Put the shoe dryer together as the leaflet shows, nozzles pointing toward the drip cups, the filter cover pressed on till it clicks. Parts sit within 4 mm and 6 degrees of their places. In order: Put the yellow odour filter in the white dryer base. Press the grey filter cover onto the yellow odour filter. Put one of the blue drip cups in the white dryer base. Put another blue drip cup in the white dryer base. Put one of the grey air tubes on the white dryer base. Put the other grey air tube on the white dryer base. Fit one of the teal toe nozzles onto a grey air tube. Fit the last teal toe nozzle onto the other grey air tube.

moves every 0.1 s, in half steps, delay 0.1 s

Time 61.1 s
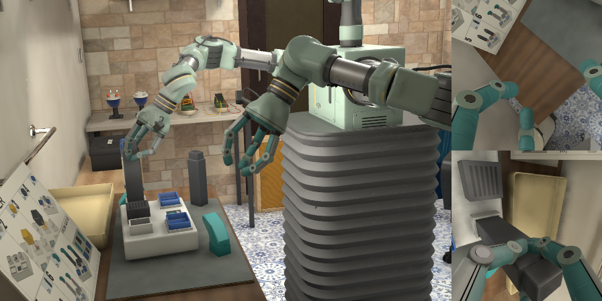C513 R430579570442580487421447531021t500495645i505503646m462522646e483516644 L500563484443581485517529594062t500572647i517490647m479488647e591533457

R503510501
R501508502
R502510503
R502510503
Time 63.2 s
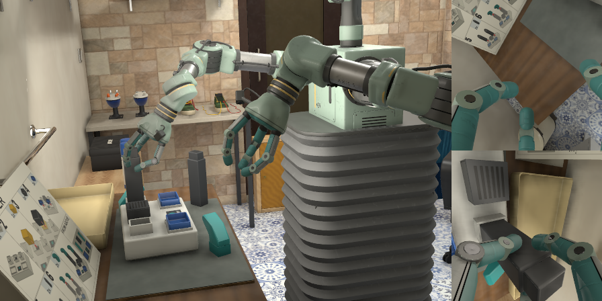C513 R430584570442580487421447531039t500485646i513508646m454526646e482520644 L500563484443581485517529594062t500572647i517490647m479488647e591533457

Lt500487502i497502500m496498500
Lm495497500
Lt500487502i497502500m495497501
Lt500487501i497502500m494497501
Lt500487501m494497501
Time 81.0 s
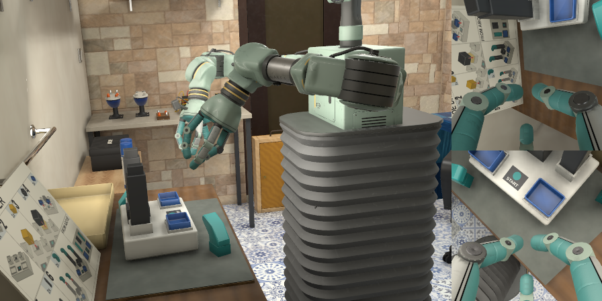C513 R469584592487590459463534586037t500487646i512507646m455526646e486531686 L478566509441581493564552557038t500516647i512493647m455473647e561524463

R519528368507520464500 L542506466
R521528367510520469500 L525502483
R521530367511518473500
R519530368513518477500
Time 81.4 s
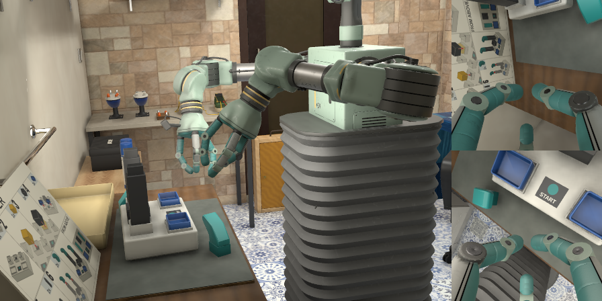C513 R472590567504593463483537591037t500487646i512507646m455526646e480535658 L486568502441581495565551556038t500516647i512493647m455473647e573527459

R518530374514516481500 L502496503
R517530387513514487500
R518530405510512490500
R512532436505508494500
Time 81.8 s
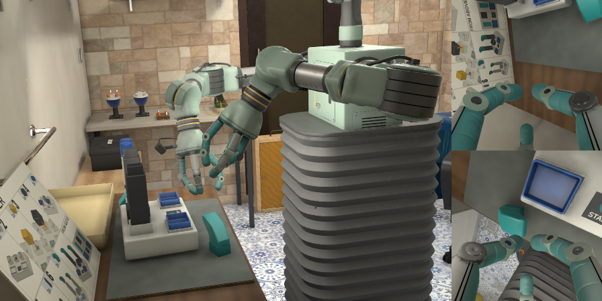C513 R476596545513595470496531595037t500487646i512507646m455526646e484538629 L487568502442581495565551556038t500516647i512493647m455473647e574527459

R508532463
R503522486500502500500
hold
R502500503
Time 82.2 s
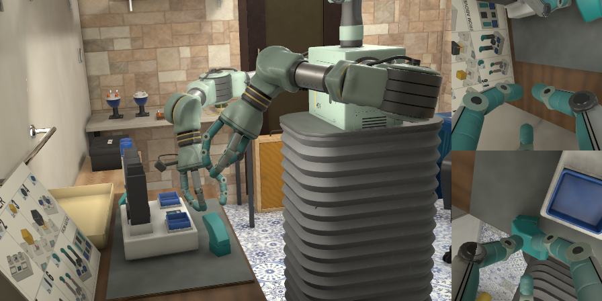C513 R478603533516595473502527596037t500487646i512507646m455526646e489541617 L487568502442581495565551556038t500516647i512493647m455473647e573527459

R504498502
hold
hold
hold
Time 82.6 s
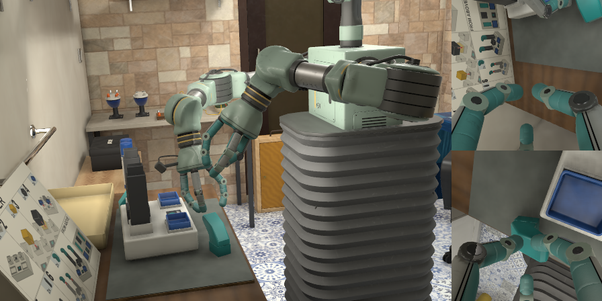C513 R478603533515595473502527596037t500487646i512507646m455526646e489541617 L487568502441581495565551556038t500516647i512493647m455473647e574527459

R502496506 L501496504
R503496508 L500496507
hold
hold
hold
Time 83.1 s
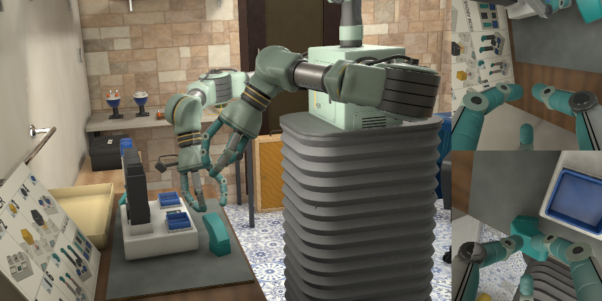C513 R478603534515595473502527596037t500487646i512507646m455526646e489541617 L486567502442581495565551556038t500516647i512493647m455473647e573527459

R501512502500504500500
R501528502
R503542501500504500500
R502542499
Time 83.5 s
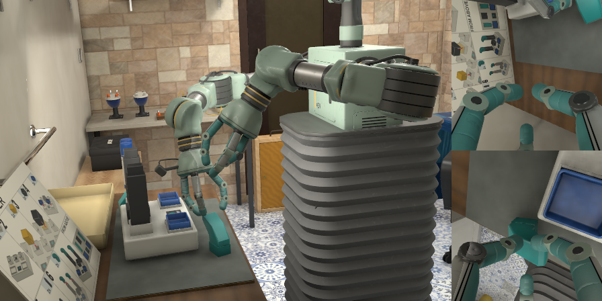C513 R478607533515595473503527596037t500487646i512507646m455526646e489543617 L486567502441581495565551556038t500516647i512493647m455473647e573527459

R504536499
R504528499
R504514499
hold
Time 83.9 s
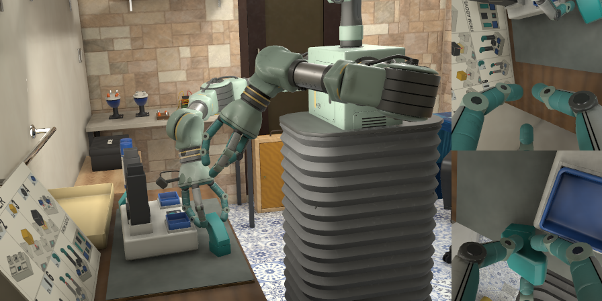C513 R478613533515595473504527596037t500487646i512507646m455526646e490547616 L486568502442581495565551556038t500516647i512493647m455473647e573527459

hold
Ri500499501
hold
Rt500503500i497498500m504498500
Rt500504500i495497499
Rt500504500m504497500
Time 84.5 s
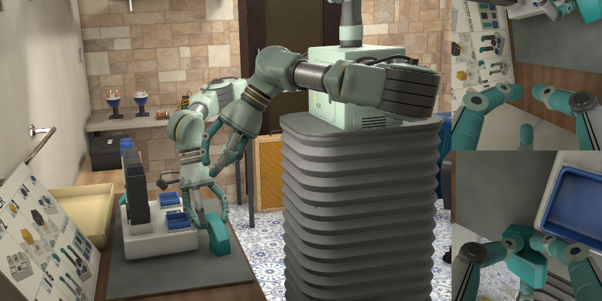C513 R478614533515595473504527596033t500488646i510506647m456525646e490548616 L486568502442581495565551556038t500516647i512493647m455473647e573527459

Rt500504500i496498500m504497500
Rt500504500i496498500m504497500
Rt500505500m504498500
Rt500504498i495497497m506497500
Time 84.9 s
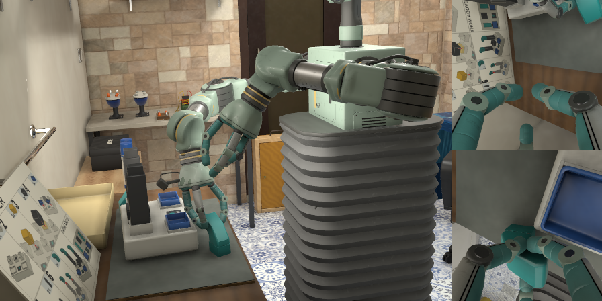C513 R478614533515595473504527596025t500492647i507504647m460523647e490548616 L486567502442581495565551556038t500516647i512493647m455473647e573527459

Rt500511493i485491489m517491497
R502494503t500518487i477486480m527485491
R502474503t500519487i475485479m528484490
R502446506500502500500t500519488m529484490
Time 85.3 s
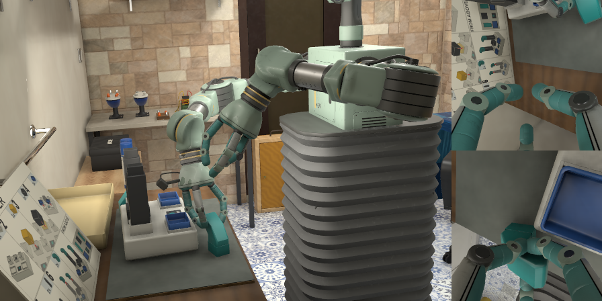C513 R478614533515595473504527596021t500494645i505503646m462522646e490548616 L486568502442581495565551556038t500516647i512493647m455473647e573527459

R494416516500514500500i475485480m528484490
R484400530500530500500
R472398548500544500500
R463406559500552500500
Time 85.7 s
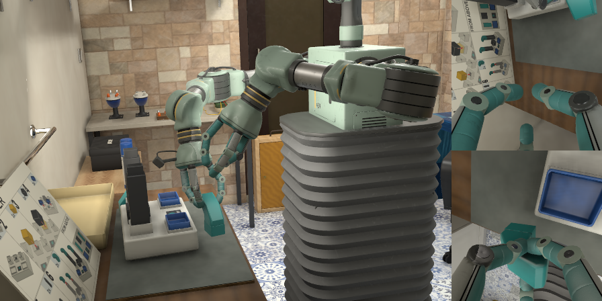C513 R476599536511595472515526595021t500495645i505503646m462522646e487540620 L486568502442581495565551556038t500516647i512493647m455473647e573527459

R456416567500558500500
R456426567499560498500
R455434565500562500500
R458438563500564500500e493468553
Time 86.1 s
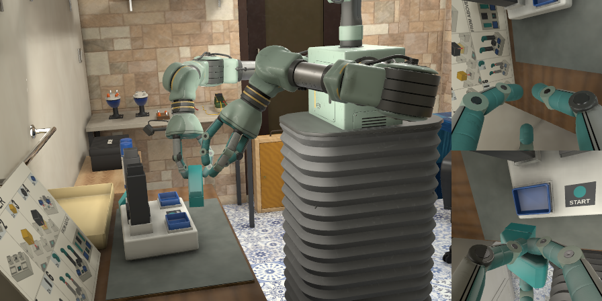C513 R468585546502595469545527585021t500495645i505503646m462522646e483530633 L486567502441581495565551556038t500516647i512493647m455473647e573527459

R458440560500564500500e495472542
R460440559500564500500e499466537
R459440557500564500500e501462530
R461440556500564500500
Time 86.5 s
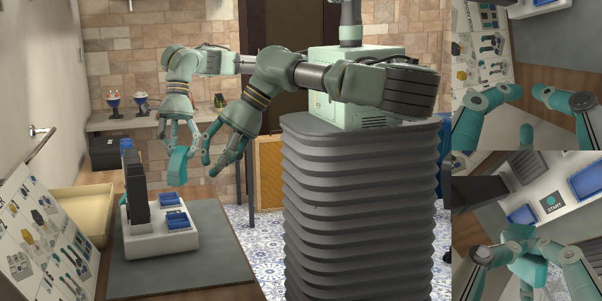C513 R459573558488595472578527556021t500495645i505503646m462522646e482523643 L486567502442581495565551556038t500516647i512493647m455473647e573527459

R461440553500564500500
R460438551500564500500
R457436551502564499500
R453434552502564499500
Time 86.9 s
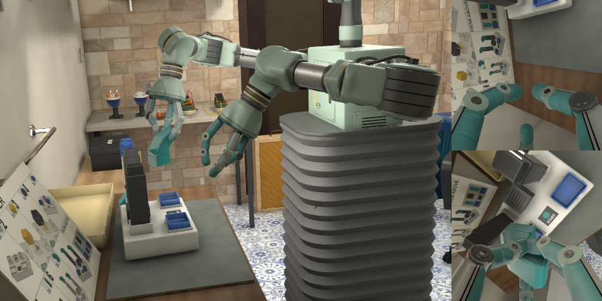C513 R451564567478595478593527525021t500495645i505503646m462522646e483515648 L486567502442581495565551556038t500516647i512493647m455473647e573527459

R448434552500560500500
R446440552500556500500
R446460549500546500500
R452484543500536500500
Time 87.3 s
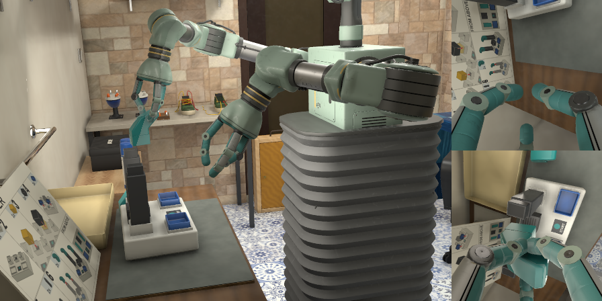C513 R441552576472595488596526487021t500495645i505503646m462522646e485507648 L486568502442581495565551556038t500516647i512493647m455473647e573527459

R469510529501522502500
R486526515
R499524506
hold
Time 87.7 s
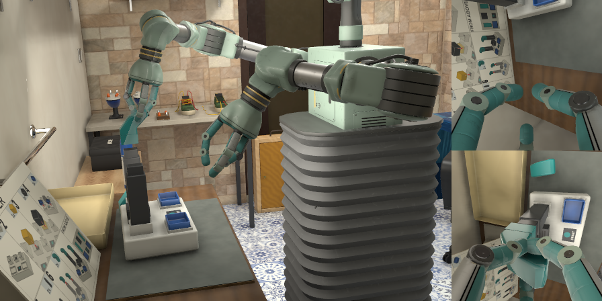C513 R434553582470595493592526471021t500495645i505503646m462522646e486507647 L486568502442581495565551556038t500516647i512493647m455473647e573527459

hold
hold
hold
hold
R503502501497498499500
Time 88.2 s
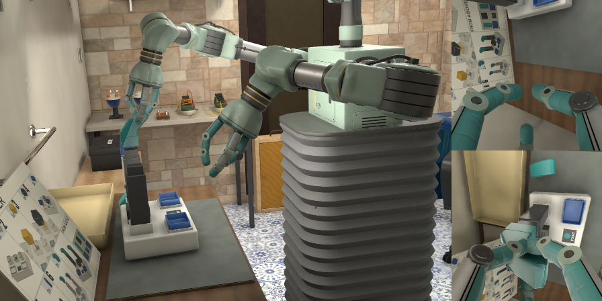C513 R434554582470595493592527471021t500495645i505503646m462522646e485508648 L487567502441581495565551556038t500516647i512493647m455473647e573527459

R503504501494498499500
R503508501494498499500
R502508503
R502508503
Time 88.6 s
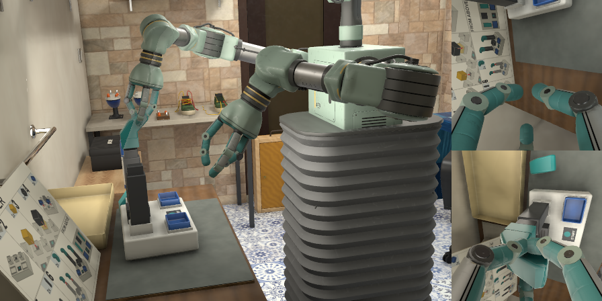C513 R434556581471595491592525471021t500495645i505503646m462522646e485509649 L486567502442581495565551556038t500516647i512493647m455473647e573527459

R502508503
R504510502
R504510502
R502510503
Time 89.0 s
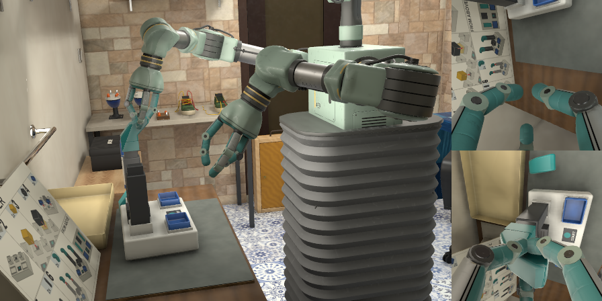C513 R434558581471595491592525471021t500495645i505503646m462521646e484510649 L486568502442581495565551556038t500516647i512493647m455473647e573527459

R502510503
R502512503
R501512502
R501510502
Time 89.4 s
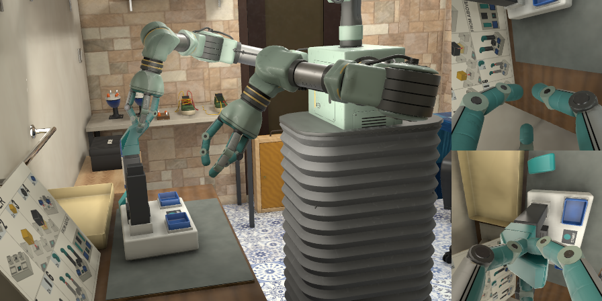C513 R434560581471595491592525471021t500495645i505503646m462521646e484512650 L486568502442581495565551556038t500516647i512493647m455473647e573527459

R504510502
R504508502
hold
hold
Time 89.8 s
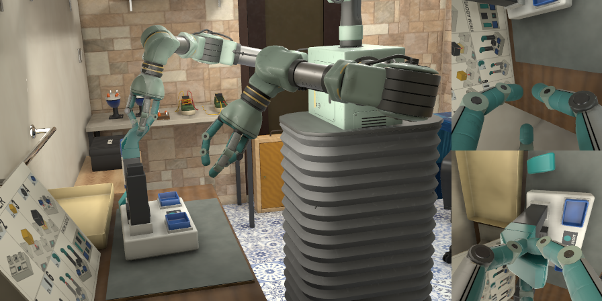C513 R434562581471595491592526471021t500495645i505503646m462521646e483513650 L487567502442581495565551556038t500516647i512493647m455473647e573527459

Rt500499499i495496495m502499500
Rt500490501i506503500m488507500
Rt500491501m487508500
Ri507505501m487508499
Rm498501500
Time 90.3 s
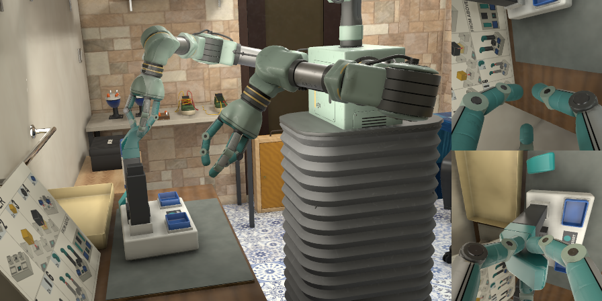C513 R434563581471595491592525471035t500487646i509505645m454526647e483514650 L486568502442581495565551556038t500516647i512493647m455473647e573527459

Ri503502501m504498500
hold
Rm504498500
hold
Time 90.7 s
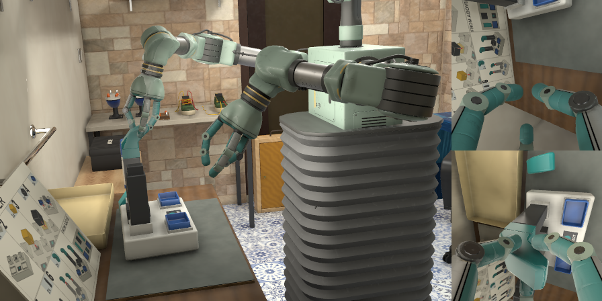C513 R434563581471595491592525471041t500485646i513508646m453527646e483514650 L486567502442581495565551556038t500516647i512493647m455473647e573527459

hold
R505468504
R504440509
R497420531497498507500
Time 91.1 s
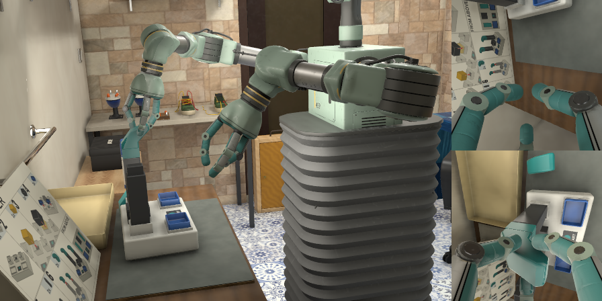C513 R434560581471595491592525471040t500485646i513508646m454526646e483513650 L486568502442581495565551556038t500516647i512493647m455473647e573527459

R485430559496496512500
R466474589495492518500
R455528604495492521500
R454576599494490523500
